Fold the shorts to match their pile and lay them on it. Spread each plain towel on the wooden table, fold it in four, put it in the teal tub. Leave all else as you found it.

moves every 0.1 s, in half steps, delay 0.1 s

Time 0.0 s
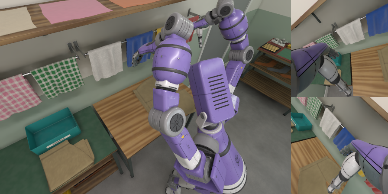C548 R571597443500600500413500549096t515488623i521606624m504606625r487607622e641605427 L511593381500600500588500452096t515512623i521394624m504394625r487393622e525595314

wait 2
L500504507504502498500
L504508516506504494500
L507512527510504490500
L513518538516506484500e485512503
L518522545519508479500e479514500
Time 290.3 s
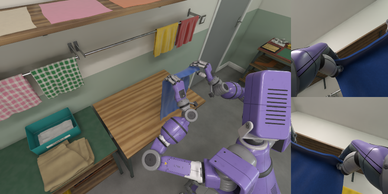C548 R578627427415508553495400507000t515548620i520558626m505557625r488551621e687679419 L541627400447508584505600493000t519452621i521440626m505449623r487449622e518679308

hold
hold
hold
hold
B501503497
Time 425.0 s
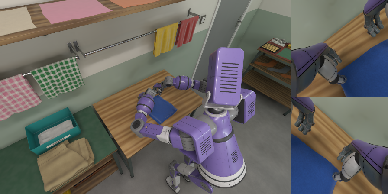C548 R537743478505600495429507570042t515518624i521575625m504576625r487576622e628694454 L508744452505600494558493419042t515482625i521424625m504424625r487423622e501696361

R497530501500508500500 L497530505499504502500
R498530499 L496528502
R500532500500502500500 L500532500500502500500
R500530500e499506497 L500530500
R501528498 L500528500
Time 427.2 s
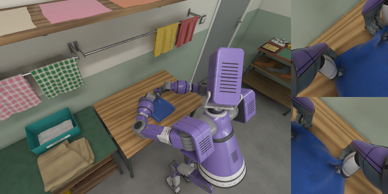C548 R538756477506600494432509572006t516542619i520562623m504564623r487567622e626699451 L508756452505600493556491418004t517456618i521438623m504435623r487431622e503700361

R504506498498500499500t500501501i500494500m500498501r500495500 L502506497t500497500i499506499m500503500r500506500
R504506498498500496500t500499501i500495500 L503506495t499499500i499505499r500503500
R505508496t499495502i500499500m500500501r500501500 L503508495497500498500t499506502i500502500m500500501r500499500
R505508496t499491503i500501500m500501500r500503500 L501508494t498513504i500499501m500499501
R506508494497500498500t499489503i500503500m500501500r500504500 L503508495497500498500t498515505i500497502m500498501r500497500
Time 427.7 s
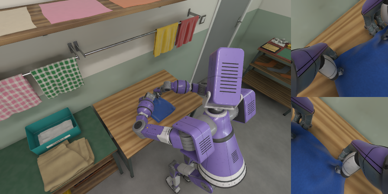C548 R538756477507599492432510572010t516539621i521563625m504564625r487563622e626698451 L509756452506599491556489418006t517458620i521438624m504436624r487436622e503700362

R506508494t499495502i501500500r500497500 L503508495497500498500t498510504i500496501r500501500
R505508496498500496500t500503500i500495500m500497500r500495500 L503510495t500497500i500502500m500502500r500505500
R505508496498500496500t501515495i500489497m500494498 L504510493497500498500t502483494i500509497m501506498
R505508496498500496500t503526489i499483494m501491497 Lt503471487i500516494m501510496
Rt504530485i499481492m501490496r500498499 L500506496496500500500t504470485i500517493m500509496
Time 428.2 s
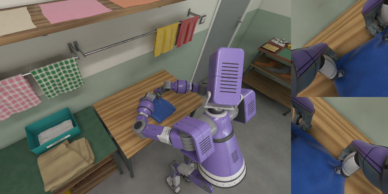C548 R539756476508599490432513572007t515539622i521560624m504561624r487560622e626698451 L510756451508599490556487418005t516460621i521441624m504439624r487439622e503700362

R503506499 L500506496496500500500i499515494r500501500
R504506498497500498500 L500506496497500498500i499516494m500507498
R504508498t504528485i499481492m500491497r500498500 L500508496t504474486r500502500
R504508498499500497500t504528485 L500508496t504474486i499518493m501508497r500503500
R504508498499500497500i499480492m500490496 Lt504473486m501509497
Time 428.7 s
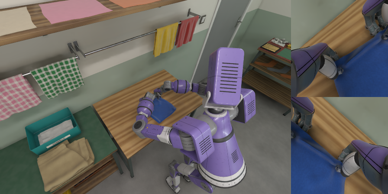C548 R539756475509599489432514572004t515541621i520560624m505560624r487558621e626698451 L510756450509599488556485418001t516457621i522441624m504441623r487441622e503700362

Rt504529485 Li498519493
Rr500499500 Lt504473485r500501500
Ri501479492m500490496 Lt504472484i498520492m500510496r500502500
hold
Rm500489496r500499500
Rt504530484 Lt503471484i496520492m500510496
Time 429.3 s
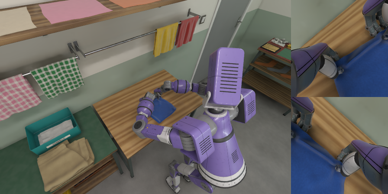C548 R540756475510599489432515572004t517541622i524559625m504560624r487556621e626698451 L510756450508599488556485418000t517457622i524441624m505442624r487445622e503700362

Rr500499500
Ri496479491r500499500 Lr500501500
Rm501489495 Lt505470484i500521491m501510496
hold
Rt503531483 Lt505470483
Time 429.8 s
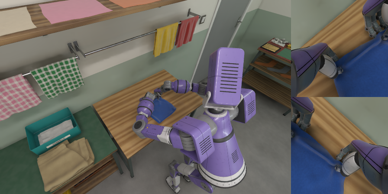C548 R540756475510599489432515572004t517540622i526558625m503560625r487555622e626698451 L510756450509599488556485418000t515456622i519441625m504443624r487446622e503700362

Li501522491r500501500
hold
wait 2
R503504495 L502506492m501511496
R505498491500500500500 L504500489
R509488489502500501500m501488495r500499500 L507490488499500502500
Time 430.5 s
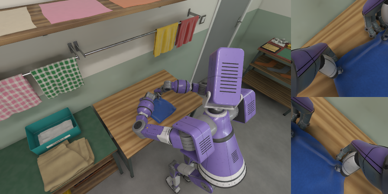C548 R540756475510599489432515572004t517540622i527559625m503560625r487555622e626698451 L510756449509599488556485418000t515457622i517441625m504443625r487447622e503700361

R512478486503500502500 L510482487501500503500t505469483m500511495r500501500
R513472485503500502500 L513474485503500502500
R514472483503500502500 L514472483503500502500i503522490
R514472483505500503500t503532483 L514472483505500503500
R515472481506500506500 L515472481506500506500t505469482i502523490m501512494
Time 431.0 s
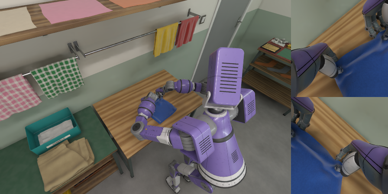C548 R543749471508599492432511573004t518540622i527559625m504559625r487554622e632697452 L514749446506599490556489418000t516456622i519441625m504443625r487447622e501699358

R518474481508500507500 L516472480508500507500r500501500
R519472479508500507500r500499500 L517472478510500506500
R520474477507500508500m501487495 L519474479510500506500
R520476477507500508500 L520476477509500508500
R521480475509500508500i493478491m501487494 L520480477508500507500
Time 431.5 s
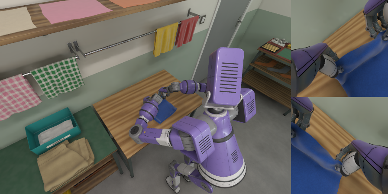C548 R548742465500600500432500573003t518541622i527559625m504560626r487553622e640697453 L518742440500600500556500417000t517455622i520441625m503444625r487448622e499699352

R521484475509500508500e528498500 L520482474509500505500e492496482
R522488474509498508500t502532483 L522488474510500506500
R523492472510498510500m500486494r500499500 L522492474511500509500
R526498471510500510500 L523496472511500509500
R526500471510500510500 L526498471513500510500
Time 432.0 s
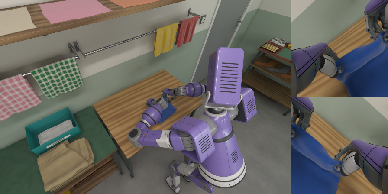C548 R554738458491599509432487572001t517542622i531557625m504560626r487553622e649698452 L524738434493599510556512418000t517455622i520441625m503444625r487448622e497700347

R523502472511500509500t503532482r500499500 L523502472511500509500
R522506474509500508500 L521508473510500506500
R520514474508500507500 L521516475510500506500
R520522477508500509500m502485493 L520522477509500508500
R520528477508500509500e527512486 L520526477509500508500
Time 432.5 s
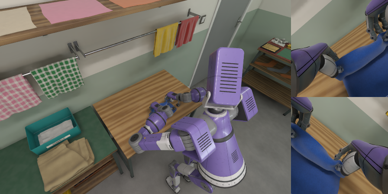C548 R560740451483597518434475571001t516543622i531557625m503561627r487552622e656702449 L530740426486597520555525420000t517455622i520441625m503444625r487448622e499705341

R520530477509500508500t504531483e523512484 L520528477509500508500
R519526479508500507500 L516528480509500505500
R516524480506500506500 L514524480509500505500
R513518485506500506500 L512518484506500506500e504508489
R509512489 L509512489505500503500
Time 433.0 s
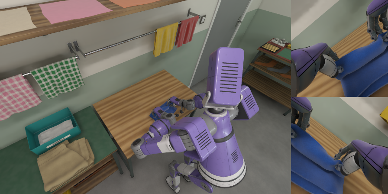C548 R565746446476594525436465568001t517543622i531557625m505561627r487552622e663706444 L534746421480594528553534422000t517455622i520441626m503444625r487448622e502710335

R505508496502500501500 L505506496
hold
R500500500
hold
Lt503470483
R501500498498498499500t502522489i489484493m500487494r500501500 L501500498497500498500t502479489i500519493m501508496r500499500
R505500496496498495500t499505498i490492497m499493497r500505500 L503500495495500497500t499496498i500509497m501502498r500495500
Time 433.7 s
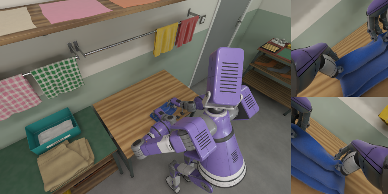C548 R565747445475593527436464568001t517543622i531557625m505561627r487552622e664707442 L535747420480593530552536423000t517455622i520441626m503444625r487448622e502710334

R506500494494500494500t499490502i492502499m499500498r501508500 L504500493495500497500t498511502i500499499m501495500r500490500
R506500494494500494500t501491502i497499499m500499498r500507500 L504500493493500496500t497510502i499501499m500498500r500494500
R504498493496500495500t502487502i497505500m501505499r500509500 L504500493493500496500t497516502i500494500m500493501r500492500
R504498493496500495500t501492501i498503500m500503500r500504500 L506498494493500496500t499508501i500496500m500497500r500497500
R504500493494500494500t500491500i499508500m500507500r500507500 L506500494493500496500t500508500i500492500m500493500r500493500
